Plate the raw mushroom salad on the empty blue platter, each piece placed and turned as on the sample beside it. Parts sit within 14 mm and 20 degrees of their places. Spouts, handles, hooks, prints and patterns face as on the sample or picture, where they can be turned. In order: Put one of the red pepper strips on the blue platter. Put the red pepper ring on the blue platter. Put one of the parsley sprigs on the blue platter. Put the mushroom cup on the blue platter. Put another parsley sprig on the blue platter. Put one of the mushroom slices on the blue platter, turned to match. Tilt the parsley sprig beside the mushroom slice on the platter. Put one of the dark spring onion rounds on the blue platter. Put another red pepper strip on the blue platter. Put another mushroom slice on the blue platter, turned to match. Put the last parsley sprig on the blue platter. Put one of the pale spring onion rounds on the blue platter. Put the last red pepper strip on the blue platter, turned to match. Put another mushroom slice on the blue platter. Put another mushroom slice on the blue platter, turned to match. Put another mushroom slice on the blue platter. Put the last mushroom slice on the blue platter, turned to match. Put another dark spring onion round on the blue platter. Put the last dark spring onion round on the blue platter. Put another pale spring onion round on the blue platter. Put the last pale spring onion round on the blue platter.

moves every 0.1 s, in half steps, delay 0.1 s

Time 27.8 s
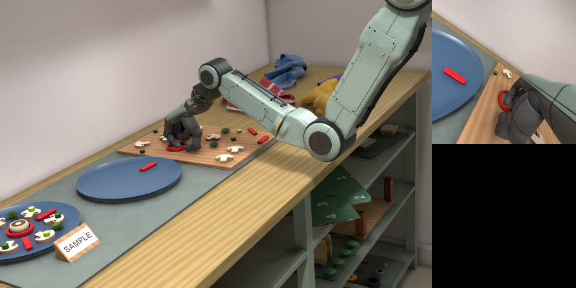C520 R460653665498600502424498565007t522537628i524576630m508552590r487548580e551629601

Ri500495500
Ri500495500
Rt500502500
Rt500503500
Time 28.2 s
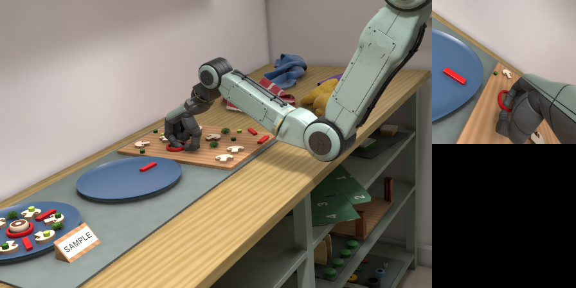C520 R460653665498600502424497565001t522541628i524570630m508552590r487548580e551629601

Rt500504500
Rt500500499i500499500m500500499r500500499
Rt500500499i500498499m500500497r500500497
Ri500497500m500500496r500500496
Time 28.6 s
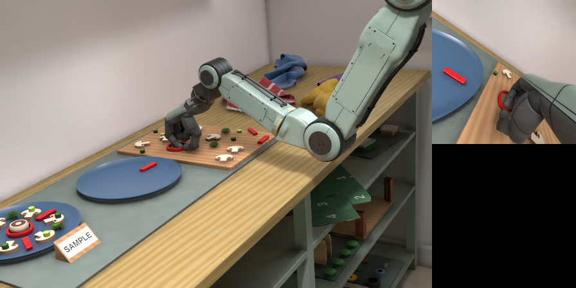C520 R460653665498600502424497565000t522544628i525568630m508552589r487548580e551629601

R500500500i500498500m500500496r500500496
R500494500m500500497
R500486500t500501500i500499500m500500497r500501498
R500470498
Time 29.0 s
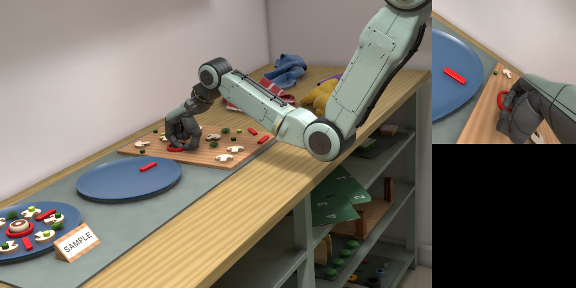C520 R460653665498600501424498565000t522543628i525566630m508552585r487549575e551629601

R498454498r500501499
R490446483t501502500
R476450459
R464462440i500498499
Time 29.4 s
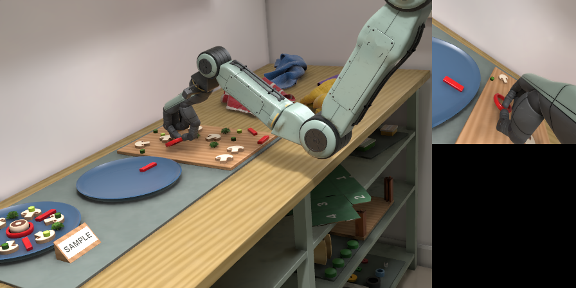C520 R459644664498600502424497565000t522544628i525566630m508552583r487550574e548627602

R459480430
R457494423
R455500423
R455500423i500499500
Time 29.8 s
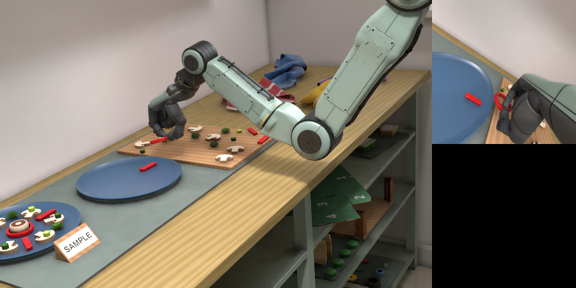C520 R449639647498600502424497565000t522544628i525566630m508552583r487550574e541626595

R455500423m500500501
R455502423r500499501
R457504423t500501500
R461516430m500500502r500499502
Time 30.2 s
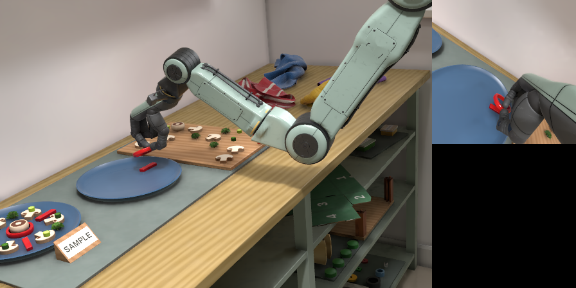C520 R440639632498600502425498566000t522544628i525566631m508552583r487550574e537625590

R466536440
R476550459m500500502r500500502
R490554481m500500502
R498546496
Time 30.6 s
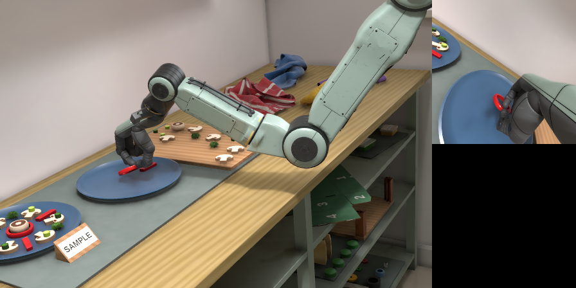C520 R432646619499600502424498565000t522544628i525566631m508552585r487549576e535625584

R500530500r500500501
R500516502m500501501
Rr500500501
R502502500t500501500
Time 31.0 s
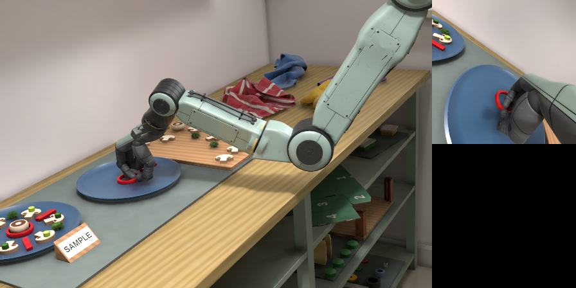C520 R432653619498600502424498565000t522544629i525566631m508552587r487549577e538626583

hold
Rm500500501
hold
hold
Rt501497500i500503500r500500501
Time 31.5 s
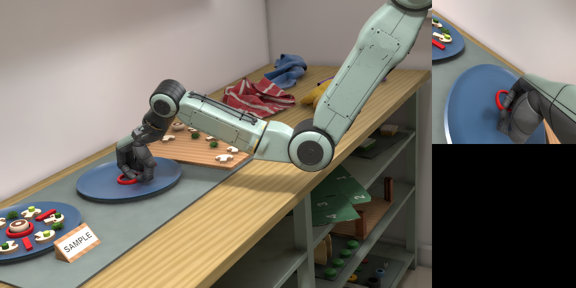C520 R432654619498600502424498565000t522544629i525566631m508552588r487549578e538626583

R500502500t501491500i499511500m500500501
Rt500488500i498515500m499500502r500500502
Rt500490500i498512500
R500498500t500493501i499508500
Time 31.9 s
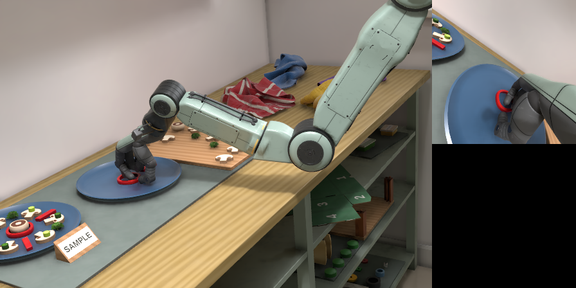C520 R432654619498600501424498565012t522534629i523578630m508552589r487549579e538626583

R500496500t500497500
R500488500500498500500i500501500
R502478504500496500500t500501499i500499500
R508466517500490500500
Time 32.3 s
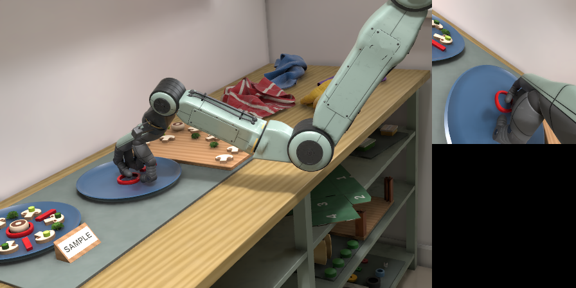C520 R432652619498600502424498565019t522530629i523583631m507553590r487549580e538626583

R515460534500482500500
R527468557500474500500
R537480578500468500500
R542492586500466500500
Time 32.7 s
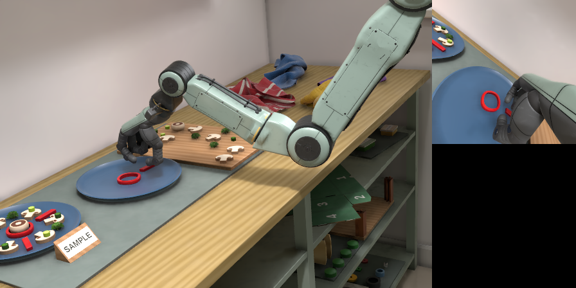C520 R437645628498600502415497552018t522531628i523582631m507552590r487549580e539626588

R542498588500464500500
R542500588500464500500
R541498590500466500500
R541500590500466500500
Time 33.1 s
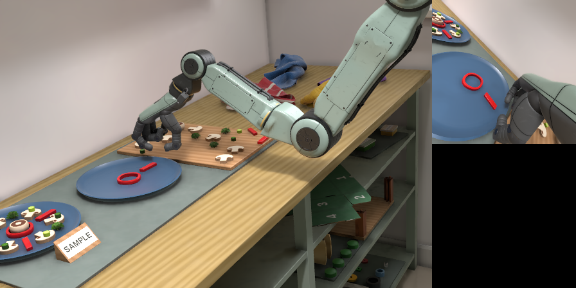C520 R446644647498600501404497527018t522531628i523582631m507552590r487549580e543625600

R542500588500464500500
R544500589500464500500
R542500588500464500500
R542500588500466498500
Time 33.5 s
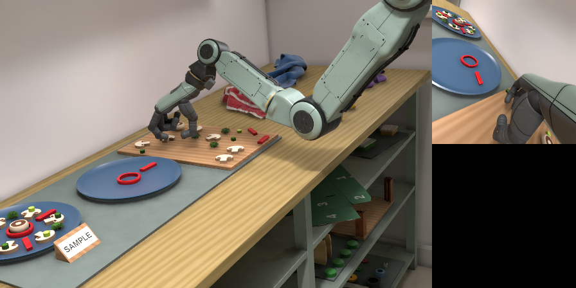C520 R456644667497600500400497500018t522531628i523582631m507552590r487549580e545620614

R540500586500466498500
R535508576500464500500
R528514561500466500500
R518516538500480500500
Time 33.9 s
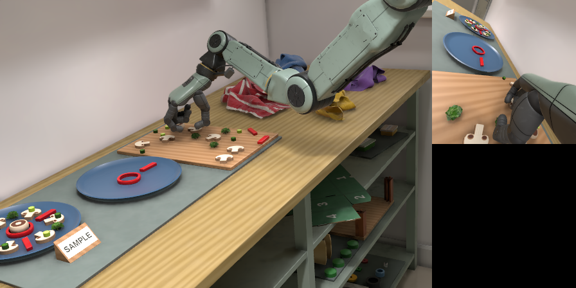C520 R464646685498600499404497473018t522531628i523582631m507552590r487549580e544609630

R510516517
R504512504
R500502502
hold
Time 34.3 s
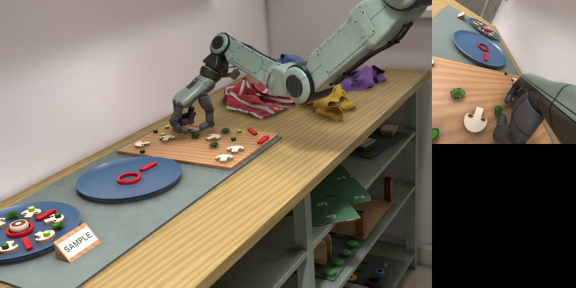C520 R466648688498600499406497467018t522531628i523582631m507552590r487549580e544604635

R500500500
R500502498t500501500i500498500
R503504492500498500500t500504500i501495500
R503510486
R503516488t500503500i500496500
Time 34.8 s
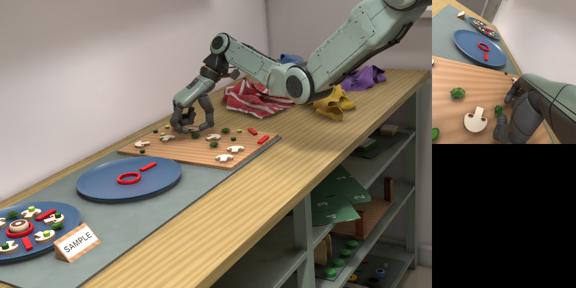C520 R466649688498600499406498467015t522532628i523580631m507552590r487549580e545605635

R500518496t500502500
R500514500t500502500
R500510500t500499500i500498499m500500498r500500499
R500508500m501500497r500500497
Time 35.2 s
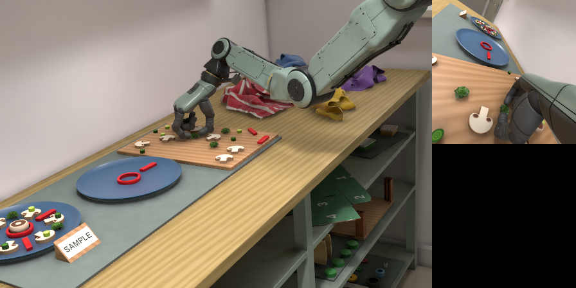C520 R466652687498600499406497467010t522536629i523577631m507552590r487549580e545606634

R500504500t500499500m501500497
Rm500500498r500500497
Rm500500498
R500494500
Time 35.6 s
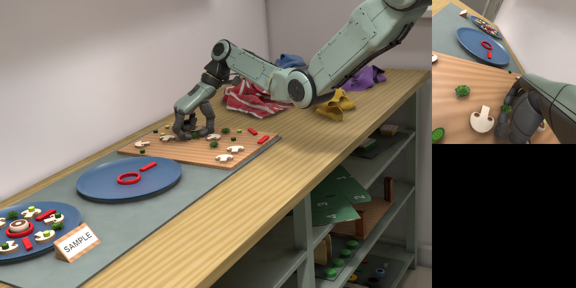C520 R466653687498600499406498467010t522535628i524575630m508552586r487549577e545607634

R498486500
R492472495
R485462486
R470462473
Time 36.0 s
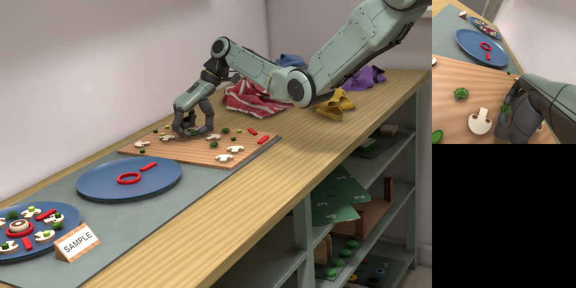C520 R466650686498600499406497467010t522535628i524575630m508552585r487549576e545606634

R454470459
R437484444
R426494434500502500500
R422500432
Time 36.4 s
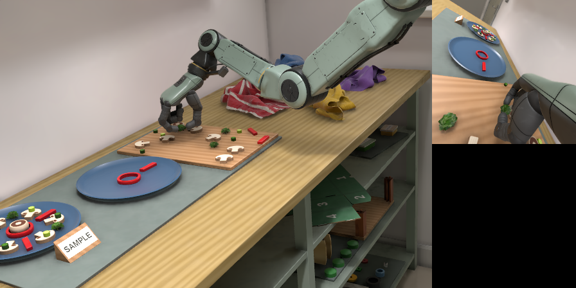C520 R456644678498600499406498467010t522535628i524575630m508552585r487549576e540605630

R420500430
R419500428
R418500430500502500500
R420500430
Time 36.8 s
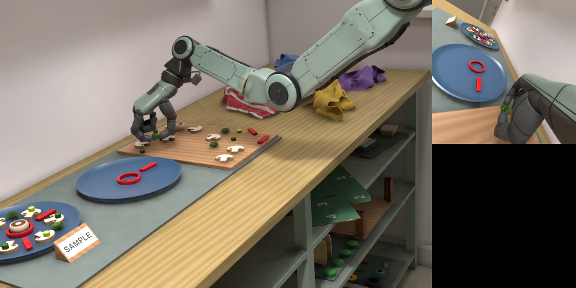C520 R438644662498600499405498467010t522535628i524575630m508552585r487549576e530604623

R422502430
R432512439500502502500
R443524450
R461536466
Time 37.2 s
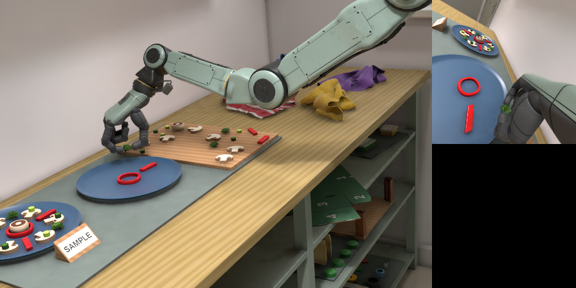C520 R421645648499600499405499469010t522535628i524575630m508552585r487549576e521599616

R478540482
R492534495
R500522500
R502510500
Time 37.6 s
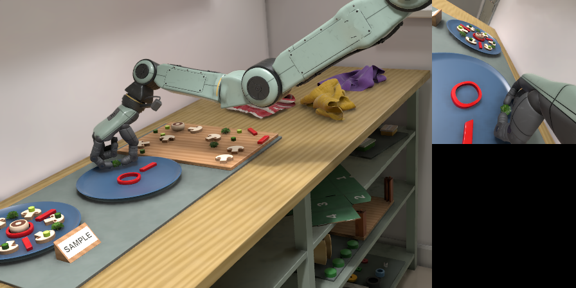C520 R415653643499600499405498469010t522535628i524575630m508552585r487549576e518597614

hold
hold
Rt500499501i500501501
Rt499494502i499507502m500500502r500500502
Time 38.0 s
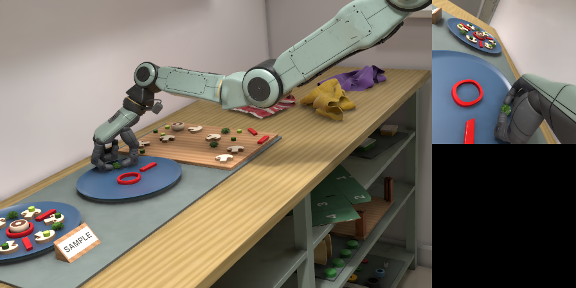C520 R415654643498600499405498469010t522535628i524575630m508552585r487549576e518597614

Rt499488504i498514504m500500504r500500503
Rt498491502i498515503m500500504r500500504
Rt497490503i498512503
Rt497492502i498509502r500500501
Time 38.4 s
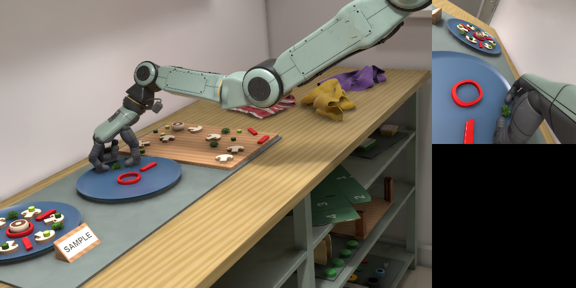C520 R415653643498600499405498469025t521526631i522587633m508552589r487549579e518597614

Rt498492502
hold
Rt500496501
Rt501497501
